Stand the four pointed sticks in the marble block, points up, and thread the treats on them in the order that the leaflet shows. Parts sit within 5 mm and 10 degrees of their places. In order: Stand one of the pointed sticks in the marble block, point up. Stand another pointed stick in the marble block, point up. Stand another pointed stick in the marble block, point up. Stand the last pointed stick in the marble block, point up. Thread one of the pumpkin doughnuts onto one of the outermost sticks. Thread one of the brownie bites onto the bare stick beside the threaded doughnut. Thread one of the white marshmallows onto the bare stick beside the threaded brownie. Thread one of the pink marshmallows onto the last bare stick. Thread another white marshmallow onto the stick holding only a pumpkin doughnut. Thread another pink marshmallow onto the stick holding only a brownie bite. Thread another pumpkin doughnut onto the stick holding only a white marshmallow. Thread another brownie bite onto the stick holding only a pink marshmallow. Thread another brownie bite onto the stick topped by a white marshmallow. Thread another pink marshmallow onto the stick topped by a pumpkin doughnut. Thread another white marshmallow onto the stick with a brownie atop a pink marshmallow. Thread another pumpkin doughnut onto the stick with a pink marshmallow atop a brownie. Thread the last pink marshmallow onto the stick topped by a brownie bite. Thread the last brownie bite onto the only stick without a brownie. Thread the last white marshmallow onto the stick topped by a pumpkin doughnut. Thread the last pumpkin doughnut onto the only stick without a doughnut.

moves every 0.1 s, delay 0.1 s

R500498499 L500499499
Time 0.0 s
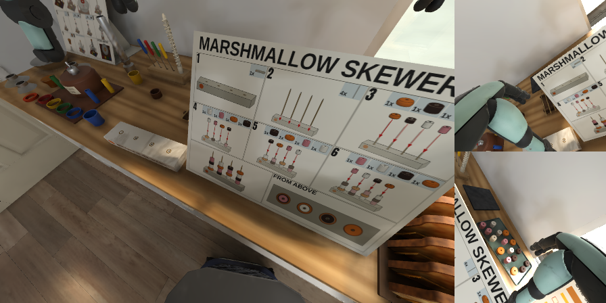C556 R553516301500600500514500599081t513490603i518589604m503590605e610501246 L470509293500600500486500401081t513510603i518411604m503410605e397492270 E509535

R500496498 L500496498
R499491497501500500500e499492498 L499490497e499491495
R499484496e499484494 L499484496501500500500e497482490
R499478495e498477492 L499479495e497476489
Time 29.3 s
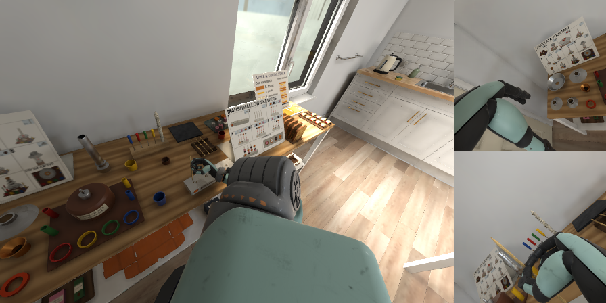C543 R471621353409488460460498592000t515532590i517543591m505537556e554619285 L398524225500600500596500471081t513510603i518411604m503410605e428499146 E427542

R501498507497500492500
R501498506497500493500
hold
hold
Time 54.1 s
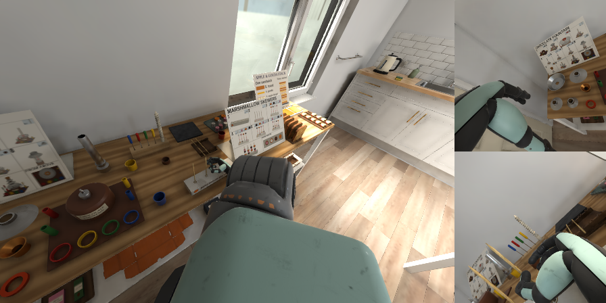C543 R489630364409488460460500592007t515526590i515553591m505537562e543625289 L398524225500600500596500471081t513510603i518411604m503410605e428499146 E427542

R494480536494508486500e509495521
R488479537493509484500e508494523
R487481535494509484500
R488484532494509484500
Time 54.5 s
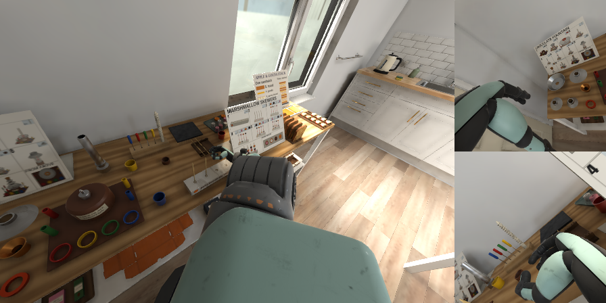C543 R488624379405503469470515594007t515525590i515553591m505537562e547622298 L398524225500600500596500471081t513510603i518411604m503410605e428499146 E427542

R490488528493510484500
R492493524494510484500
R493497520494509484500e505490523
R493501516494509484500e502491521
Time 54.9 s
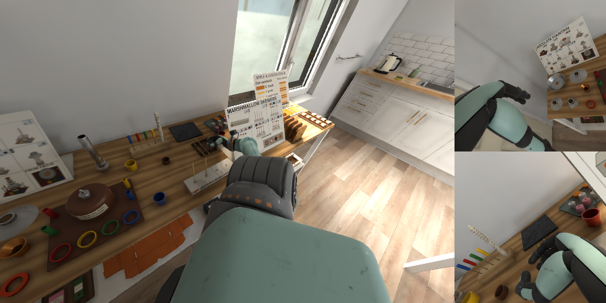C543 R483620392405524480488529595007t515525590i515553591m505537562e552617310 L398524225500600500596500471081t513510603i518411604m503410605e428499146 E427542

R493504513493509484500e500491521
R495505512493509484500e498492521
R495506512494509483500
R495506512494509483500
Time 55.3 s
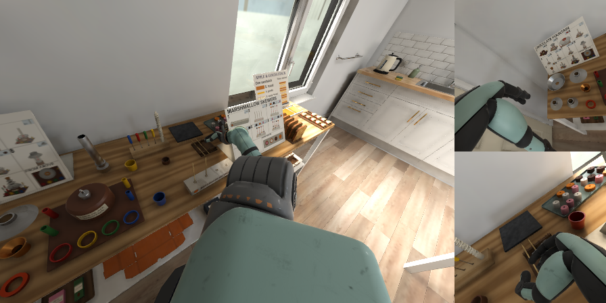C543 R480623400411545489508540591007t515525590i515553591m505537562e552613320 L398524225500600500596500471081t513510603i518411604m503410605e428499146 E427542

R495506512494508484500
R495506512493508484500
R495505512493509484500
R495506512494509484500
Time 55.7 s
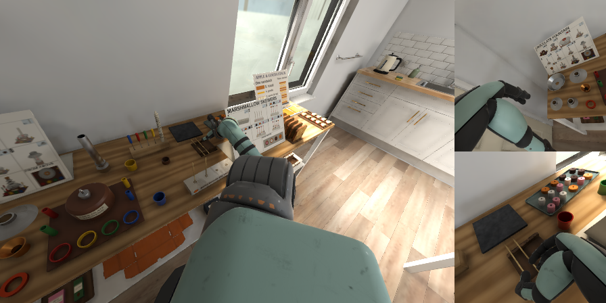C543 R478627405424564494530544585007t515525590i515553591m505537562e548608330 L399524225500600500596500471081t513510603i518411604m503410605e428499146 E427542

R494506512494508484500
R494506512494508484500
R494506512494509484500
R494506512494509483500
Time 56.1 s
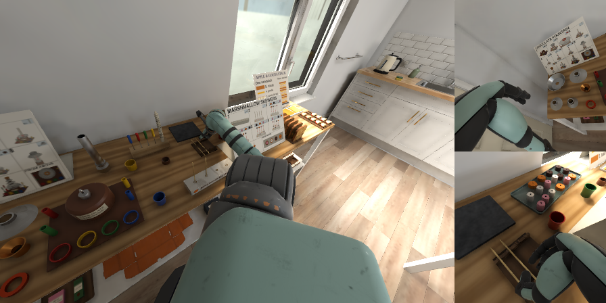C543 R476631411440580496551542575007t515525590i515553591m505537562e540603341 L399524225500600500596500471081t513510603i518411604m503410605e428499145 E427542

R494506512493508484500
R494507512493508484500
R495511510495507486500
R497518506497505491500
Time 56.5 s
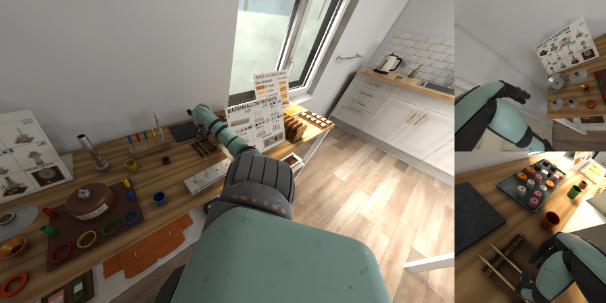C544 R474636417461592493569534563007t515525590i515553591m505537562e525598350 L399524225500600500596500471081t513510603i518411604m503410605e428499145 E427542

R499517502499502495500
R500507500
hold
hold
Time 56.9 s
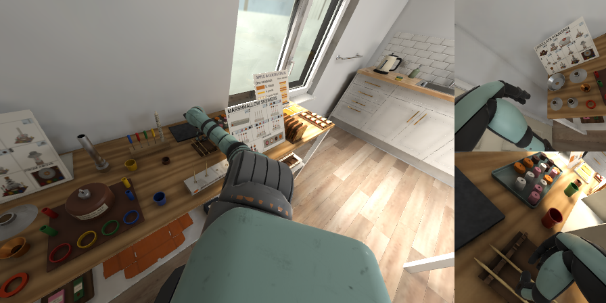C544 R473642419470595491575529559007t515525590i515553591m505537562e518597351 L399524225500600500596500471081t513510603i518411604m503410605e428499145 E427542

hold
hold
hold
R500498499
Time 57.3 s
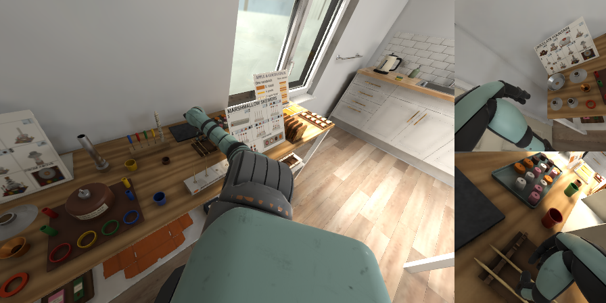C544 R473642419470595492575529559007t515525590i515553591m505537562e518597351 L399524225500600500596500471081t513510603i518411604m503410605e428499145 E427542

R500498498
R500498498
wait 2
R501507499500501500500
R501515499
